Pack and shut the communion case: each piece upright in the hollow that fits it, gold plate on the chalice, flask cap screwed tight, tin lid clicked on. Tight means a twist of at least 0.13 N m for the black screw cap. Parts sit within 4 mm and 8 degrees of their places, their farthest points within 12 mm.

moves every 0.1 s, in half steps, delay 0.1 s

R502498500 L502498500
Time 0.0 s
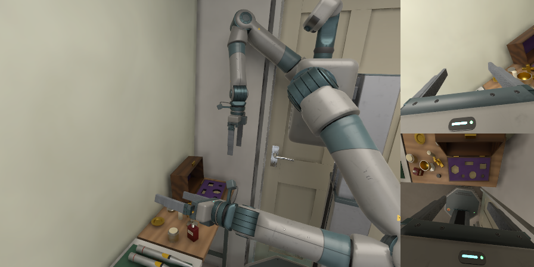C517 R544595501500600500543500590128e549450536 L478604413418510557556537574128e609588338

R496496498500500502500
R475486485498496508500
R434466459493492518500
R385436427489486532500
R336394391484480547500
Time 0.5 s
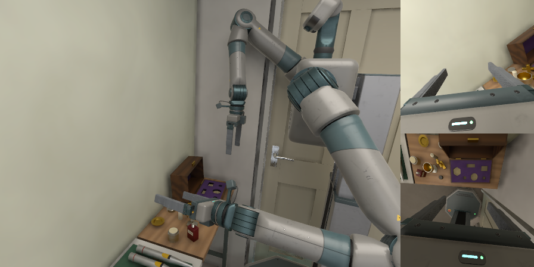C517 R538592498495600498541504591128e550448535 L478604413418510557556537574128e609588338

R302344356479476561500e545448486
R285290327475472571500
R288234305473470577500
R309186294472470583500 L504496502
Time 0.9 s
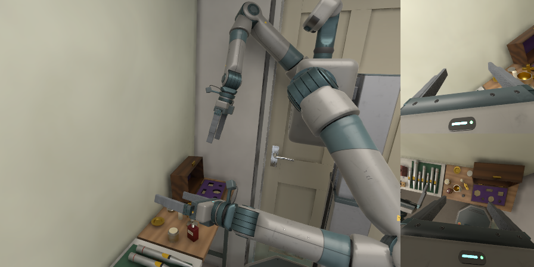C517 R507568475466593485524524594128e558439532 L478605413418510557556536574128e609589338

R345152293470472583500
R390140303471474579500
R433152327473476573500
R468188357475480563500e557456482
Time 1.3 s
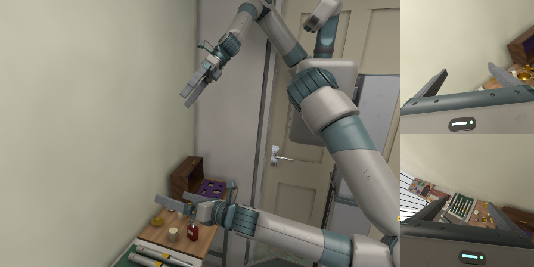C517 R483516443435568466496542591128e569429528 L479604413418510557556536574128e610589338

R493244392480484551500e547466486
R505316426484488535500e532476489
R508390458
R507446482493496512500
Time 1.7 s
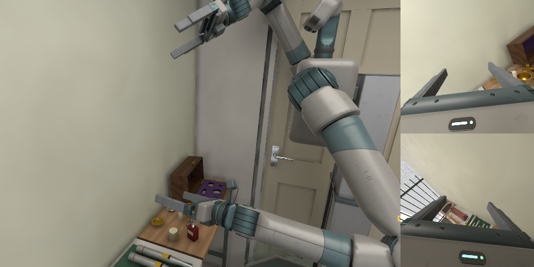C517 R481478426423545454477547585128e576424526 L479604413418510557556537574128e610589338

R504480494
hold
hold
R504498500500500500500
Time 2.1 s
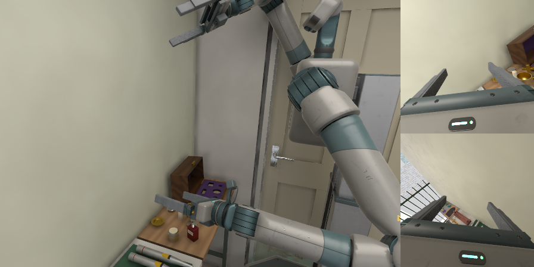C517 R481474425423542453474548584128e576424527 L478604413418510557556537574128e610589338

L502498502500500500460
L509504518500504498460
R504498502 L518516543498510494460
L531528573497518488477
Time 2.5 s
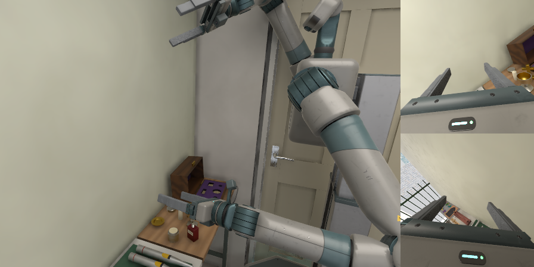C517 R481474424423542453475548584128e576424526 L479605414419510558557536574088e610590339

L540540598495522480500
L545550610491524474500
L547556614489522468500
L545560612486518459500
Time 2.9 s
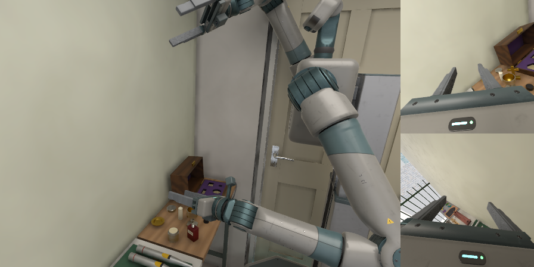C517 R481474425423542453475548584128e576424527 L485611429428520566569532565066e611599351

L542562604482512453500
L536562592478506449500
L533566575476498449500
L531578561476490447500
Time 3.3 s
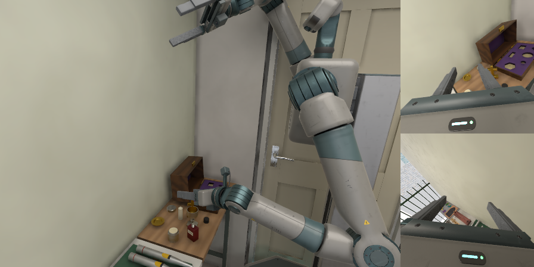C517 R481474425423542453475548584128e576424526 L491621446440542568579519558066e607610369

L530592549478484447500
L526592537480482453500e476536599
L521582525484484461500e488526590
L515556517489490476500e495516568
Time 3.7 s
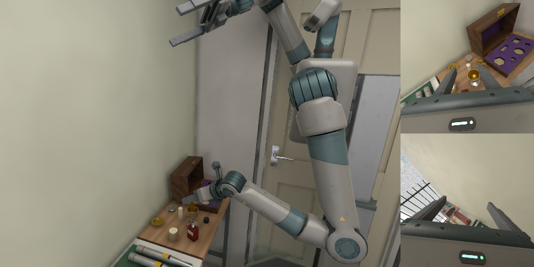C517 R481474425423542453475548584128e576424526 L495635453450565557577504563066e604617386

L510530508495494486500
hold
hold
hold
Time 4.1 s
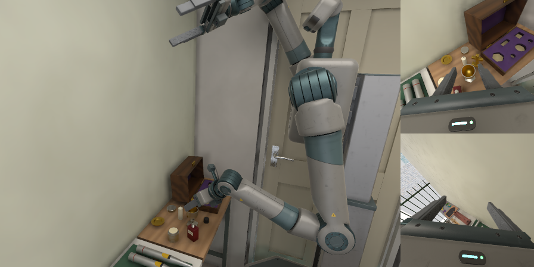C517 R481474424423542453475548584128e576424526 L496641455453571553575500566066e604618392

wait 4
L504496500
hold
hold
L504498502
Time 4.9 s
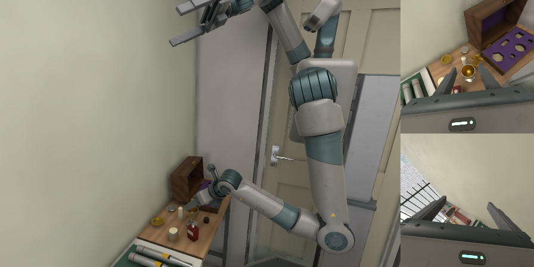C517 R481474424423542453475548584128e576424526 L496641455454571553575500566066e604618392

hold
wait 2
L500514504
L496528508
L494538510
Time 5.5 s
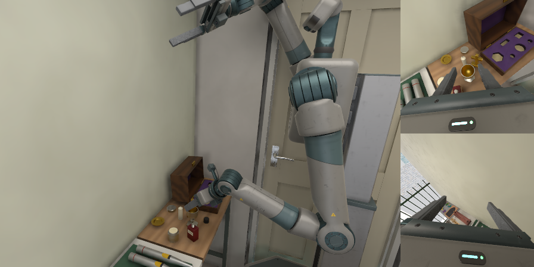C517 R481474424423542453475548584128e576424526 L496642455454571553575500566066e605618392

L494538510
L494536510
L496532510
L498522508
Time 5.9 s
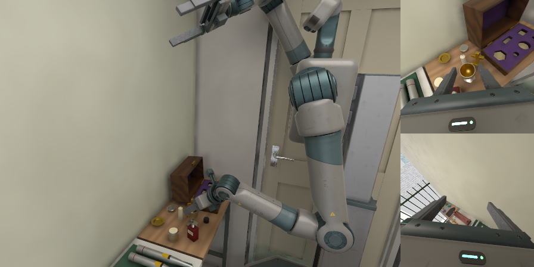C517 R481474425423542453475548584128e576424526 L495648457454571553575500566066e605618394

hold
hold
hold
L502498500500500500460
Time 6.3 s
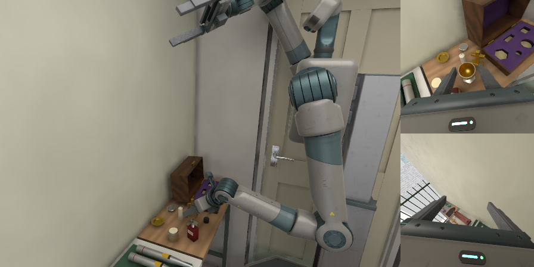C517 R481474424423542453475548584128e576424526 L494650457454571553575500566066e605618394

L502498500500500500460
L502498500500500500460
L502498500500500500490
L502498500500500502490
L502498500500500502490
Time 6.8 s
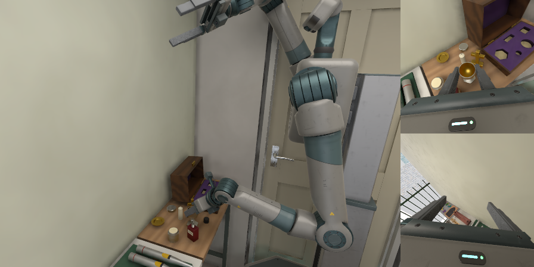C517 R481474424423542453475548584128e576424526 L494650457454571553575500566049e605618394

hold
hold
hold
L500498502498500500500
hold
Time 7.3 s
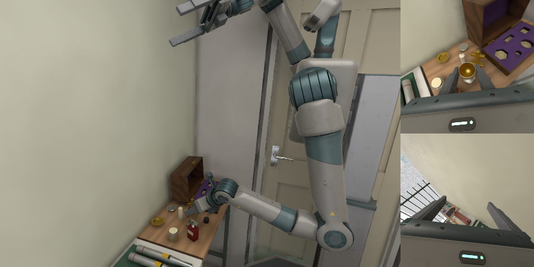C517 R481474424423542453475548584128e576424526 L494650457453570553575500566049e605618394

hold
L502498500
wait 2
L508468504500502500500
L519440513500506500500e486502491
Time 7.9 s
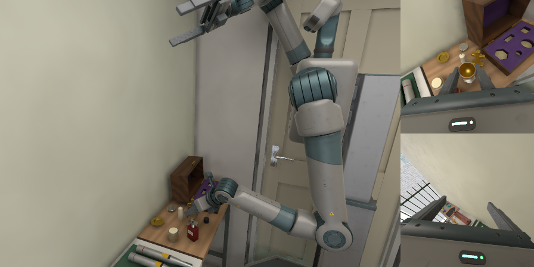C517 R481474424423542453475548584128e576424526 L495650457454571553575500566049e605618394

L543420534500518500500
L564422555500530500500
L573442577500542500500
L570462593502548500500
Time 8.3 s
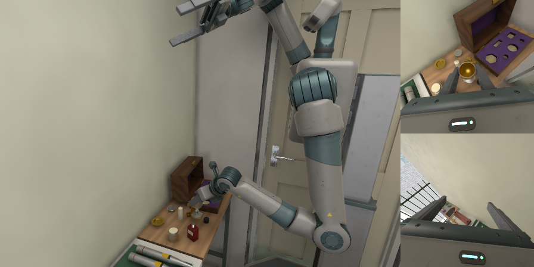C517 R481474424423542453475548584128e576424526 L502639464461571558583500556049e602618393

L560480605502550500500
L549490608502552500500e426512509
L533498610500550500500e409512518
L520506607500548500500e401512526
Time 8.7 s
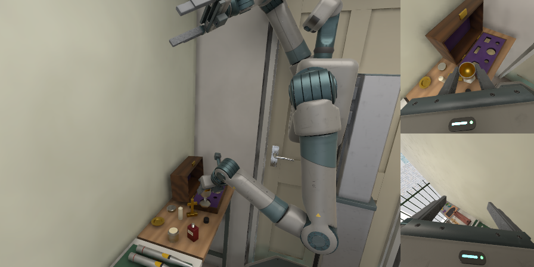C517 R481474425423542453475548584128e576424526 L510637481478571567595500531049e592620394

L506520588500538500500
L499532564500528500500
L496528536
L499516518
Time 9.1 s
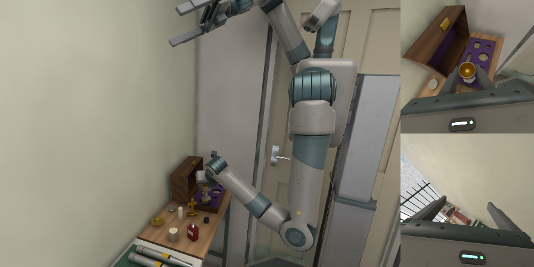C517 R480474425423542453475548584128e576424526 L510641493491571570599500514049e581621398

hold
hold
hold
hold
hold
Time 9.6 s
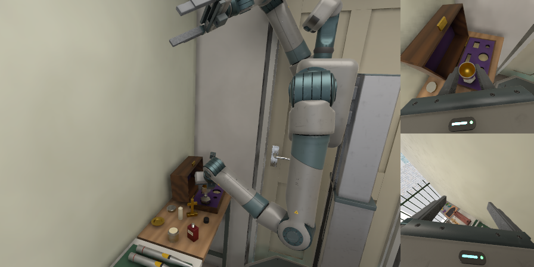C517 R481474424423542453475548584128e576424526 L510642493491571570599500513049e580621398

L502502500502500500500
L502508500
L502514500
L502518500
L502520500
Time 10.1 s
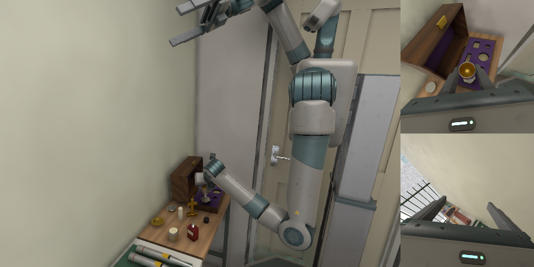C517 R481474424423542453475548584128e576424526 L510643493491570570599500513049e581621398

L502520500
L502514500
hold
hold
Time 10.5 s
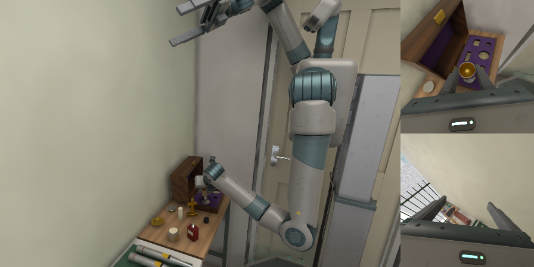C517 R481474424423542453475548584128e576424526 L510646493491570571599499513049e582621397

hold
L502500500500500500510
hold
hold
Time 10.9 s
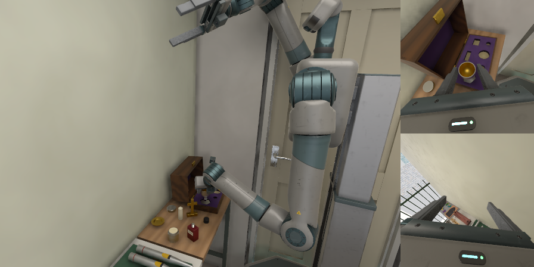C517 R481474424423542453475548584128e576424526 L510647493491570571599499513059e582621397

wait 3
L502470490498502504500
L503446478496508510500
L500440462483528533500
L496456450469552559495
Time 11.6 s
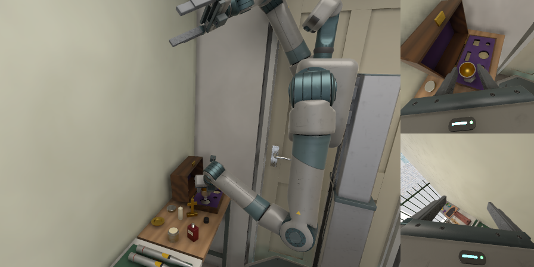C517 R481474425423542453475548584128e576424526 L510642491491571570599503511059e580621395

L492478446457574578500
L490494444448588586500
L488502443444596586500e374454409
L488506443439602581500e367446418
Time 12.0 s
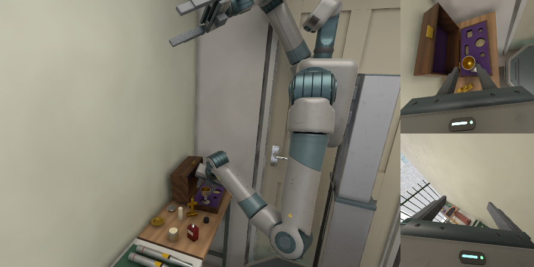C517 R481474424423542453475548584128e576424526 L509638483484581557586539469054e564616381

L488508441437606573500e363440434
L488508441433608567500e364438452
L488508441429610561500e367436468
L488506441428612555500
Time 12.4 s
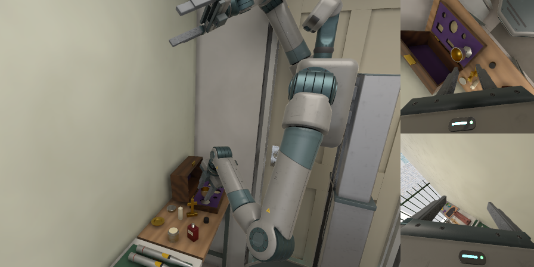C517 R481474424423542453475548584128e576424526 L507640474476589538533545417054e543607371

L488504441424614547500
L488504441422616541500
L488502441419616533500
L488502441417616525500
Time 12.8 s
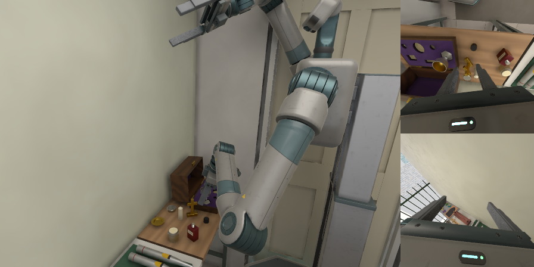C517 R481474424423542453475548584128e576423526 L505641465468593518467506406054e525597372

L488502441413616516500
L488502441412616508500e406440540
L490500442412616502500e412440544
L491500440410614494500e418440549
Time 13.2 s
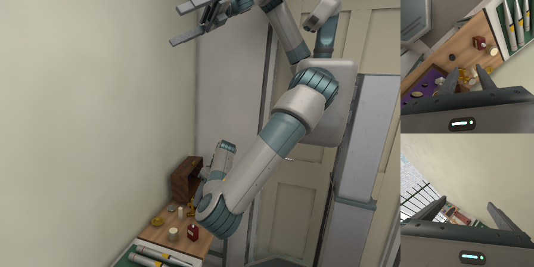C517 R481474424423542453475548584128e577423526 L503642456463593495420466451054e510588377

L490500442411610486500e418434555
L490498444409606480500e407416568
L490498446411602474500e407406578
L490500446413596470500e417408581
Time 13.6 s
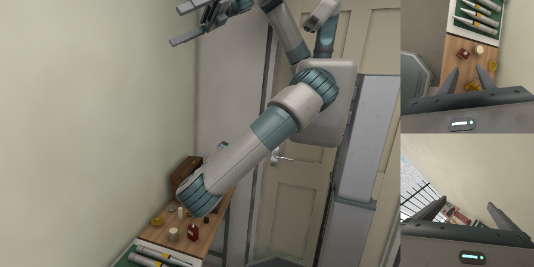C517 R481474424423542453475548584128e577423526 L501642447459588474409465524054e497577387

L490512452427578471500e435422569
L490522462445556476500e456442558
L493522474467532485500e472462537
hold
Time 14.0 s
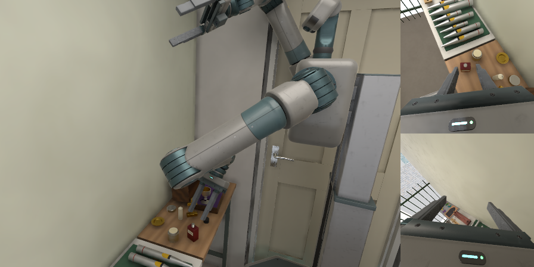C517 R481474425423542453475548584128e577423526 L499645439457581459426496568054e488566397

hold
hold
hold
hold
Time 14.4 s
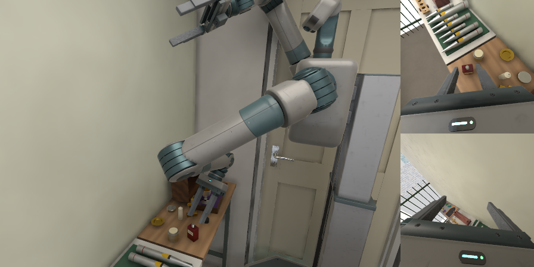C517 R481474424423542453475548584128e577423526 L499646438458580457429500571054e487565398

hold
L496522496e494490508
L492544492500498500500e494492510
L489558488e498500506
L491560488e504510500
L491556488
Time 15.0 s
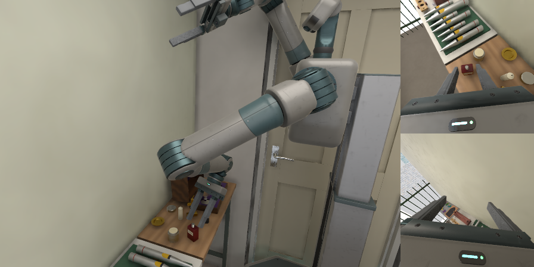C517 R481474425423542453475548584128e577424526 L497653437458580457429500570054e487565399

L492548490
L494532494
L498516498
hold
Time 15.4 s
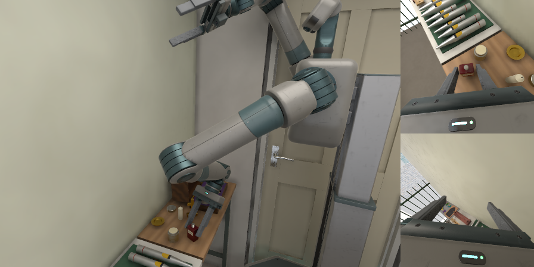C517 R481474424423542453475548584128e577424526 L496660435458580457428500570054e488567399

hold
hold
L502498500502500500460
L502498500502500500460
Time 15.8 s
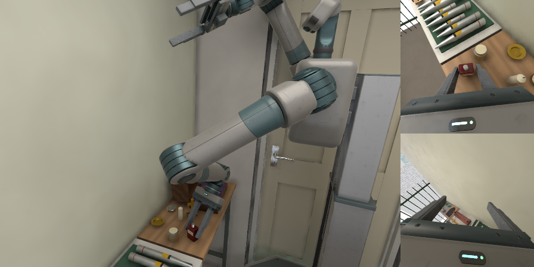C517 R481474425423542453475548584128e577424526 L496660435458580457428500570053e488567398

L502498500500500500460
hold
hold
hold
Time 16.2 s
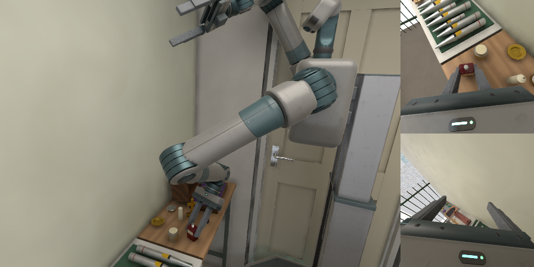C517 R481474424423542453475548584128e577424526 L496660435458580457428500570039e488567398

L504466502
L504432508500502500500
L509402534500510500500e469444527
L513390563500520500500e459426568
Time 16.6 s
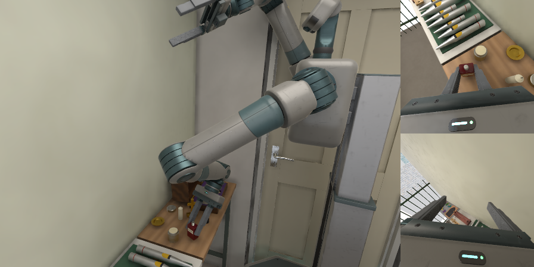C517 R481474424423542453475548584128e577424526 L496655436458580458429500570039e486564398

L520392593500530502500e457416614
L525402613498534502500e462410643
L529420627498540502500e475416657
L530440637498542500500e494436652
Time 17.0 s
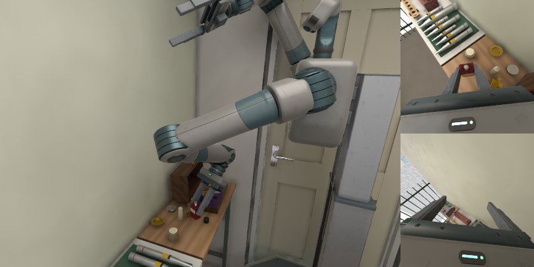C517 R481474425423542453475548584128e577423526 L499639450452580465441500581039e480551418

L532462643498546500500e510460643
L534478650500548500500e522476633
L536490654500548500500
L535494656500550500500
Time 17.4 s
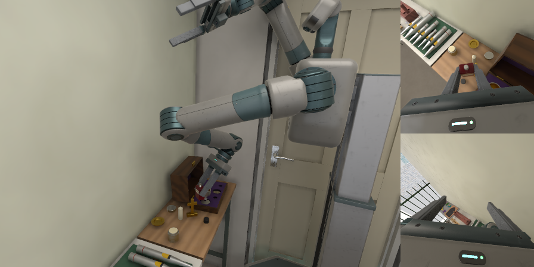C517 R481474424423542453475548584128e577423526 L503633472444580477463501593039e483545440

L537496658500550500500
L537498658500550500500
L537504658502550500500
L538512654502548500500
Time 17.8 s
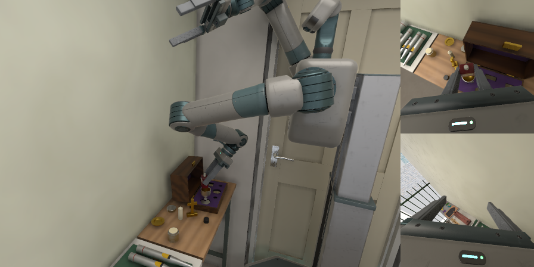C517 R481474425423542453475548584128e577423526 L509633497440580492489501599039e489543458

L538528650502548500500e547510574
L536544644502546500500
L534560632502542500500
L529570613502538500500e548550540
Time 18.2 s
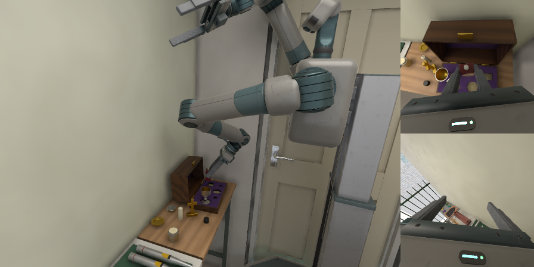C517 R481474425423542453475548584128e577423526 L514638521440580507514501599039e497546470

L523574583502528500500e539568514
L516570553500518500500e530566499
L509550524
L504528508
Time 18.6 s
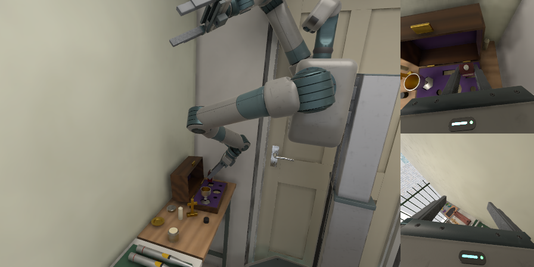C517 R481474425423542453475548584128e577423526 L517649534442580516528501596039e503555473

L502512502502502500500
hold
hold
hold
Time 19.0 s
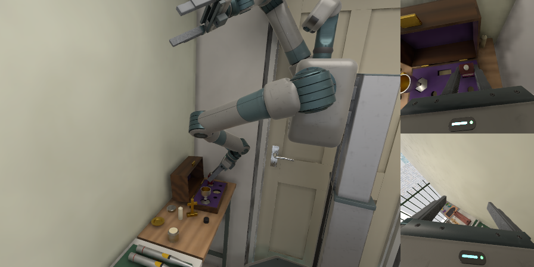C517 R481474425423542453475548584128e577423526 L518652535442580517530501596039e504556472

hold
hold
hold
L500498496
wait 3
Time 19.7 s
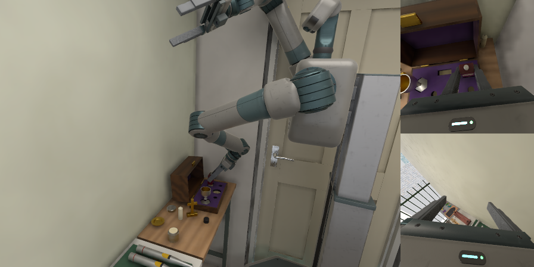C517 R481474425423542453475548584128e577423526 L517652535442580517530500596039e503556472

hold
L502502500
L502506498
L502512498
L502516498
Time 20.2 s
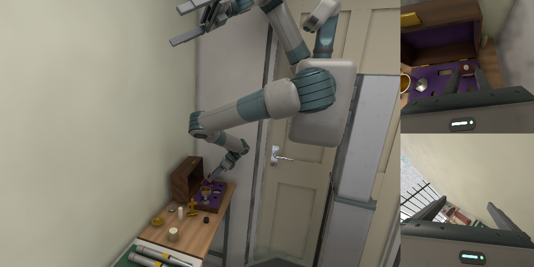C517 R481474425423542453475548584128e577423526 L517653535442580517529501596039e504557472

L502520500
L502522498e507528488
hold
L502508498
